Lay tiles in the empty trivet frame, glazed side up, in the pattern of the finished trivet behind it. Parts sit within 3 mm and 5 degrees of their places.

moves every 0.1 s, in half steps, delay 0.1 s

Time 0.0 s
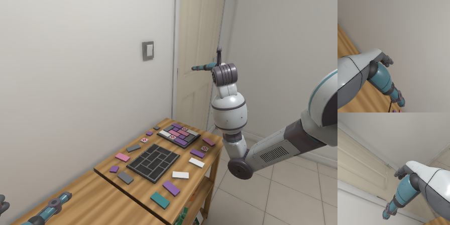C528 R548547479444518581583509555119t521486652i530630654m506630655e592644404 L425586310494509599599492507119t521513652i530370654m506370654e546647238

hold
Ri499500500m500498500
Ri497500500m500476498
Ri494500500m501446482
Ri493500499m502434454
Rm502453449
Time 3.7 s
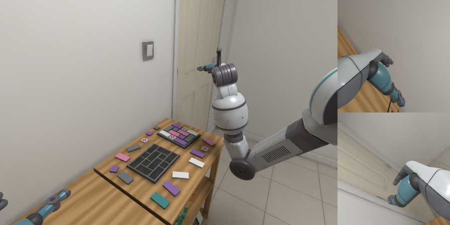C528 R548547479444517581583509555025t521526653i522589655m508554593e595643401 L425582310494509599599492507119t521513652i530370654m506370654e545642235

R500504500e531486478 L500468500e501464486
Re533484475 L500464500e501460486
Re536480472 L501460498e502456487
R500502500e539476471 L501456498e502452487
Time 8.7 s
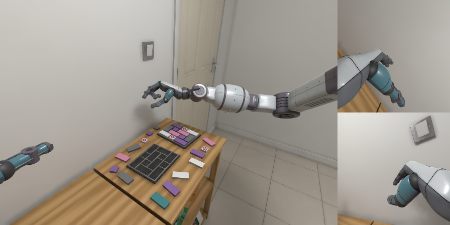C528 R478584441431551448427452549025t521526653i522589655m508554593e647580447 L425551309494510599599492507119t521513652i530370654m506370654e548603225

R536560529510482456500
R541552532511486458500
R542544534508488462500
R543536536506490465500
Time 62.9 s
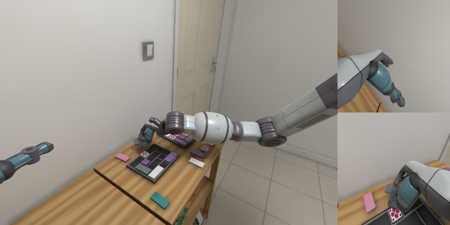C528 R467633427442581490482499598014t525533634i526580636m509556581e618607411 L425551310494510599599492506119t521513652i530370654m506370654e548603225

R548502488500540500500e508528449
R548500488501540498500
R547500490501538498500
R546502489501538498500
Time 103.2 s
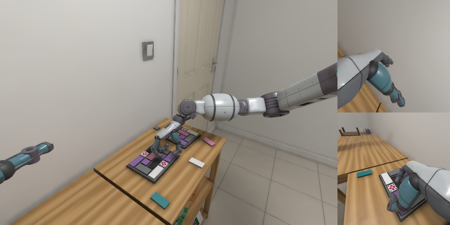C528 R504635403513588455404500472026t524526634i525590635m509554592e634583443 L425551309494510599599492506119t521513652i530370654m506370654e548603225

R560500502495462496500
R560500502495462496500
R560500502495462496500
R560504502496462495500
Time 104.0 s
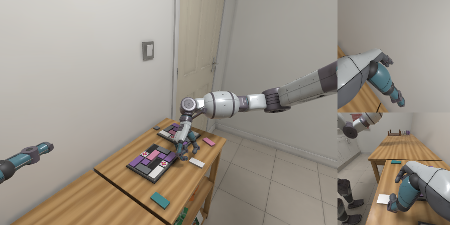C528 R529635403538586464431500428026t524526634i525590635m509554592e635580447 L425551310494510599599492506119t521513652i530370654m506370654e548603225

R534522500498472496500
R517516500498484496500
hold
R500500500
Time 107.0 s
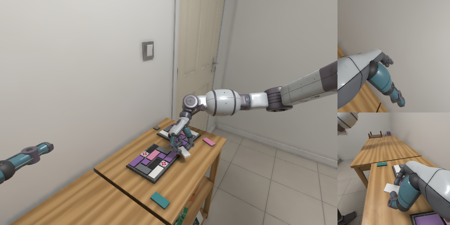C528 R517633411523584451409501459013t525533634i526580635m509555580e639579447 L425551309494510599599492506119t521513652i530370654m506370654e548603225

R456500520502536501500
R454500518502536501500
R454502518502538501500
R454500518500538503500
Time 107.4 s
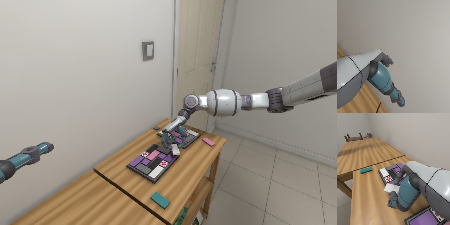C528 R507633415509584447401501485014t525533634i526580635m509556579e640580447 L425551310494510599599492506119t521513652i530370654m506370654e548603225

R454500518500536503500
R454500518502536501500
R453502517502538501500
R453502517502538501500
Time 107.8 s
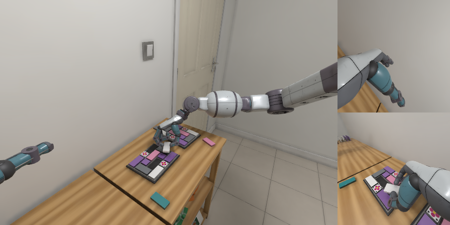C528 R496633419494584447401501512014t525533634i526580635m509556579e639582445 L425551310494510599599492506119t521513652i530370654m506370654e548603225

R454502518502538501500
R454502518502538501500e486516485
R455506517502536501500
R455510517502536501500
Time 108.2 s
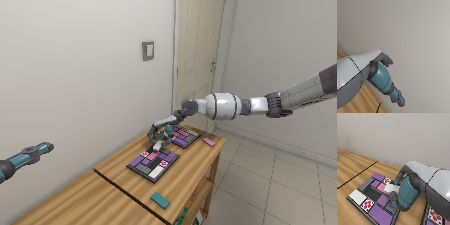C528 R487633423481584449406500535014t525533634i526580635m509556579e637584443 L425551310494510599599492507119t521513652i530370654m506370654e548603225

R462518514502534501500
R474522511503528500500
R486516505503516500500
hold
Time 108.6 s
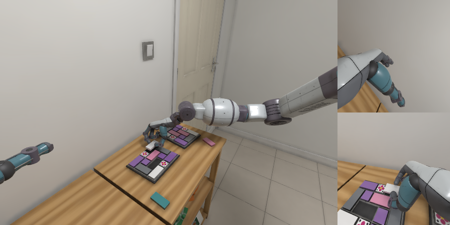C528 R480637426471584455416500555014t525533634i526580635m509556579e634591436 L425551309494510599599492506119t521513652i530370654m506370654e548603225

hold
hold
hold
R500500500t499506497
hold
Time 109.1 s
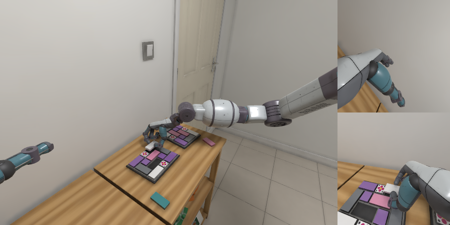C528 R479637426470585456417500555014t525533634i526580635m509556579e633592435 L425551310494510599599492506119t521513652i530370654m506370654e548603225

hold
R500508500500498500500
R499516502500496500500
R499518502
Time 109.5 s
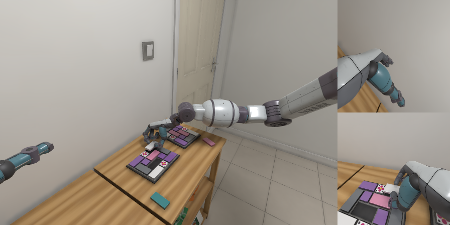C528 R479638426470585456416499555014t524533634i526580636m509556579e633592435 L425551309494510599599492506119t521513652i530370654m506370654e548603225

R499516502
R500512500
R501506498
hold
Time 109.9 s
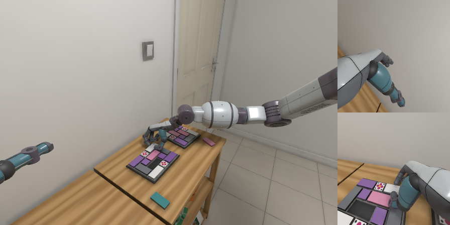C528 R479641426471585455416500554014t524533634i526580636m509556579e633592434 L425551310494510599599492506119t521513652i530370654m506370654e548603225

R500504500
hold
hold
Rt500504498i501494498
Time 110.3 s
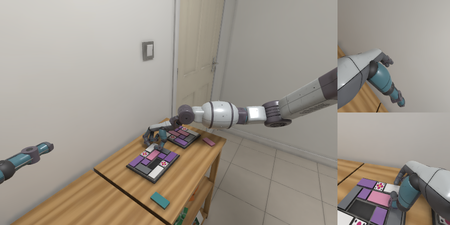C528 R479641426471585455416500554014t524534634i526580636m509556579e633592434 L425551309494510599599492506119t521513652i530370654m506370654e548603225

Rt500501499i501498499
Rt500499500i500501500
hold
Rt499498500i499501500
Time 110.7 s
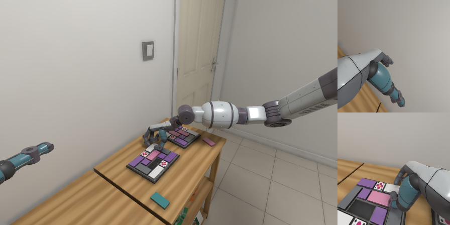C528 R479641426471585455416500554015t525533633i526581636m509556579e633592434 L425551309494510599599492506119t521513652i530370654m506370654e548603225

Ri499502500
Rt499496501i499504500
Rt500496501i500503500
Rt499496501
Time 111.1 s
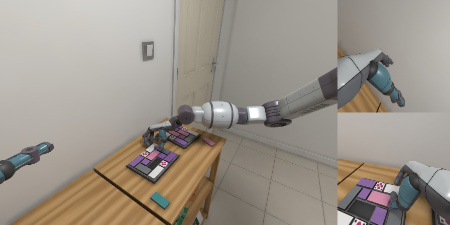C528 R479641426471585455416500554019t525530633i525584636m509556579e633592434 L425551309494510599599492506119t521513652i530370654m506370654e548603225

hold
Rt499497501
hold
hold
Rt499499500
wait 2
R500490500t498495500i499505499m500499506
R503480500500498500500t498494500i499506499m500500507
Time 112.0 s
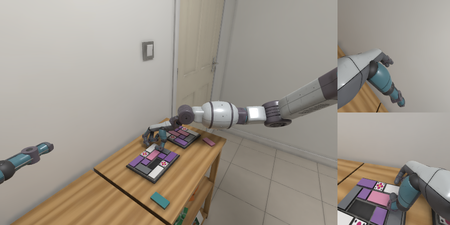C528 R479641426471585455416500554022t525528633i526585636m509556579e633592434 L425551309494510599599492506119t521513652i530370654m506370654e548603225

R514468505499490502500t499497500m500500507
R530464510499482502500t501502500m500500507
R553474516500474500500m500499506
R573492519500466500500m500499505
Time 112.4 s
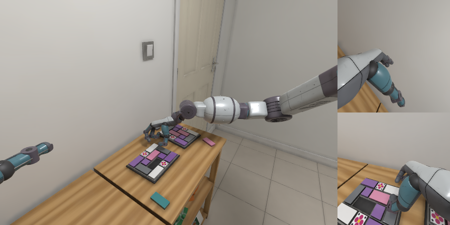C528 R486634428476585452410499543027t524525633i525590635m509555590e638585442 L425551309494510599599492506119t521513652i530370654m506370654e548603225

R587500524498462499500
R593500526498462499500
R591500528497462500500
R593502526498462499500
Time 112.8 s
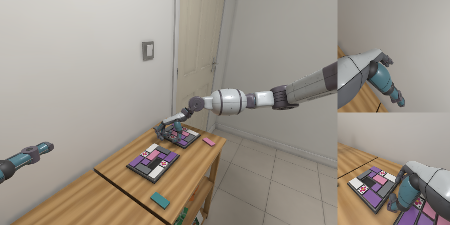C528 R506635432490585448402499517026t524526633i525590635m509554592e649575450 L425551310494510599599492506119t521513652i530370654m506370654e548603225

R593500526498462499500
R593500526498460499500
R594502524498460499500
R594502524498460499500
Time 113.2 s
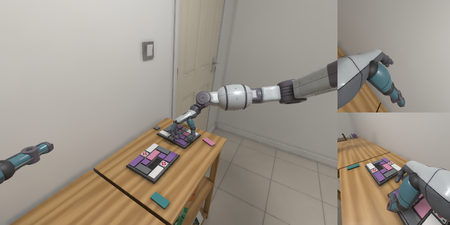C528 R526634437505585447401499489026t524526633i525590635m509554592e658569454 L425551309494510599599492506119t521513652i530370654m506370654e548603225

R593502526498462496500
R593502526498462496500
R592506523500460497500
R589510524498462499500
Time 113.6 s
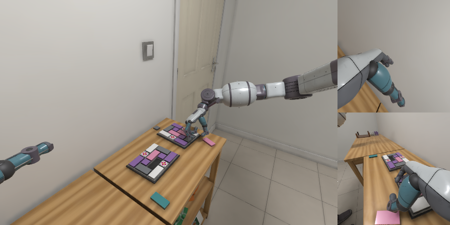C528 R544635441518585450406500466026t524526633i525590635m509554592e663565455 L425551309494510599599492506119t521513652i530370654m506370654e548603225

R575518520498466499500
R555522513500472497500
R530516507500482497500e489496504
hold
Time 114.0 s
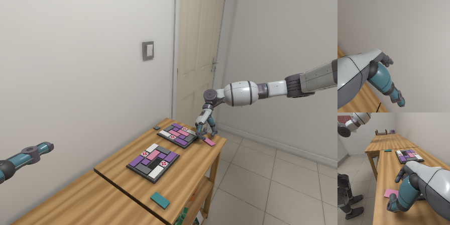C528 R559638445529584455416500445026t524526633i525590635m509554592e665562456 L425551310494510599599492506119t521513652i530370654m506370654e548603225

hold
hold
hold
R500516500t500502500i500498500
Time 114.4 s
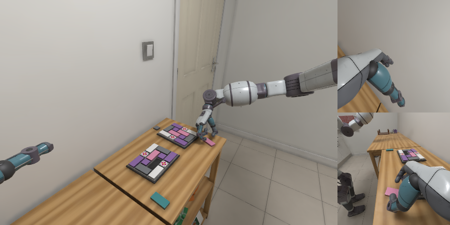C528 R559638445530584455417500445026t524526633i525590635m509554592e665562456 L425551309494510599599492506119t521513652i530370654m506370654e548603225

R500532500t500505500i501495500
R500532500
R500520500t500504500i501495500
R500508500i500495500
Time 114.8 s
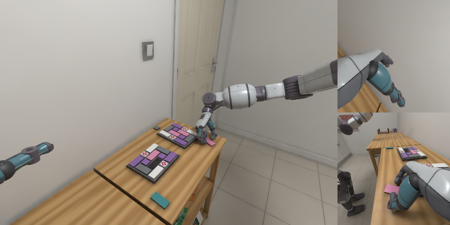C528 R559644445530584455417500445019t524530633i526586635m509554592e663565455 L425551310494510599599492506119t521513652i530370654m506370654e548603225

Ri500495500
R500500500t500502500i500495500
Rt500503500i501495500
Rt500504500i501495501
Rt500501499i500499499
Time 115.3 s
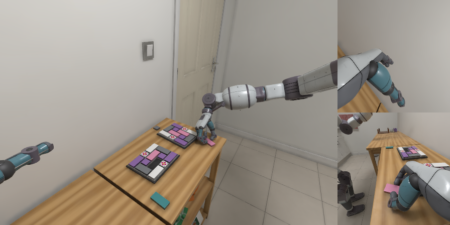C528 R559644445530584455417500445014t524533634i526580636m509554592e663566455 L425551309494510599599492506119t521513652i530370654m506370654e548603225

R500500500t500503498i500497498m500500498
R500492500t500505497i500495496m500499496
R498480499i501495498
R487466491500508500500t500505498i501493497m500500496
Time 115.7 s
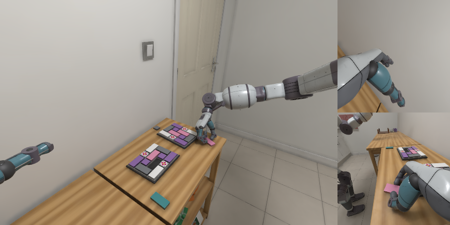C528 R559643445530584455417500445013t524534633i526580635m509554589e663565455 L425551310494510599599492506119t521513652i530370654m506370654e548603225

R471460481500518500500m500500496
R451464469500528500500m500500496
R433474456500534500500m500500496
R422482447500538500500
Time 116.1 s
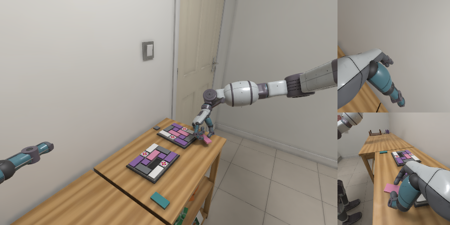C528 R549635439522584451408501461013t524534634i526580635m509554584e665563456 L425551309494510599599492506119t521513652i530370654m506370654e548603225

R416484446499540502500m500500496
R414488444499540502500
R415494443499538502500e480518493
R415498443500538503500m500502498
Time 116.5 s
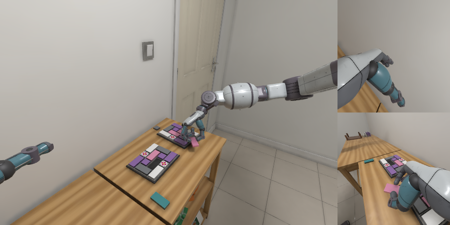C528 R532633428510584446401502485013t524534634i526580635m509554580e663566454 L425551310494510599599492506119t521513652i530370654m506370654e548603225

R414500442500540503500
R414500442500540503500
R415500443502540501500
R415500443502540501500e458564456
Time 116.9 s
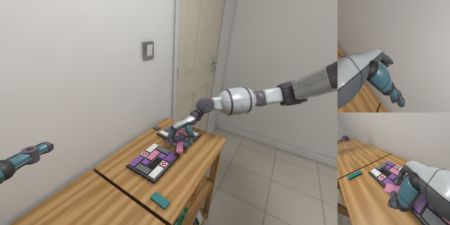C528 R513633417494584446401501513014t524534634i526580635m509556579e656572452 L425551310494510599599492506119t521513652i530370654m506370654e548603225

R414502442500540503500e455584437
R414506442503540502500e448594419
R417510444503538502500e444596407
R432516455502536501500e453584406
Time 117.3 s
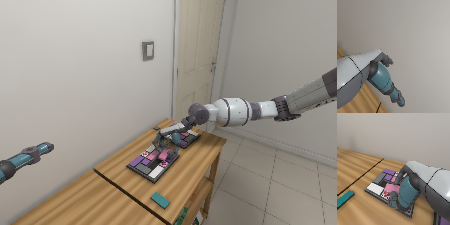C528 R494634405479584450409501540014t524534634i526580635m509556579e646587440 L425551310494510599599492507119t521513652i530370654m506370654e548603225

R452524467502530501500
R473514483502518501500
R492508494
hold
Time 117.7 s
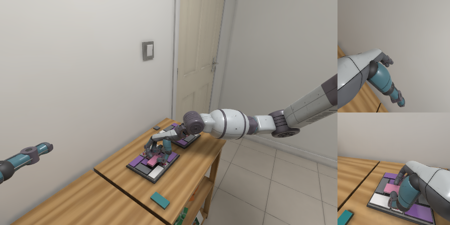C528 R485637399470584455417500555014t524534634i526580635m509556579e638601425 L425551309494510599599492506119t521513652i530370654m506370654e548603225

hold
hold
hold
hold
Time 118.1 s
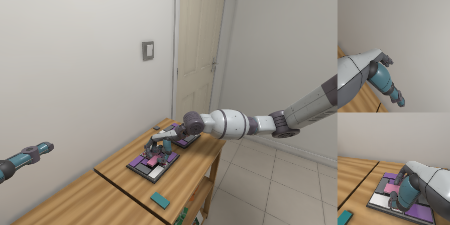C528 R485637399470584455417500555014t524534634i526580635m509556579e638601424 L425551310494510599599492506119t521513652i530370654m506370654e548603225

hold
R500508500
R501516498
R501520498
R500516500
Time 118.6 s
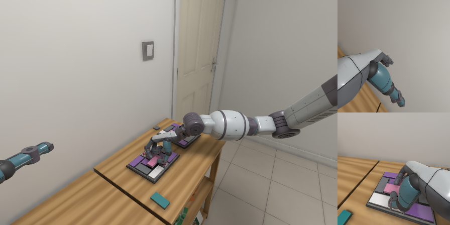C528 R485639399470584455417500555014t524534634i526580635m509556579e638601424 L425551310494510599599492506119t521513652i530370654m506370654e548603225

R500510500
R500506500
R500504500
hold
